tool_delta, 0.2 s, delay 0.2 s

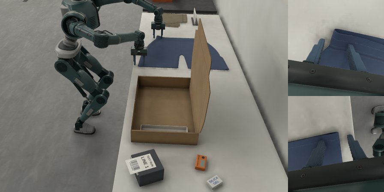R -24 993 1658, 0 100 -1, -100 0 6, 50. L 124 988 2075, 1 100 0, 100 -1 -6, 50. Base. Camera 1811, 1 61 79, 100 -1 0

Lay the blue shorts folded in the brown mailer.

R499500511 L500500512500500500500 B500500500
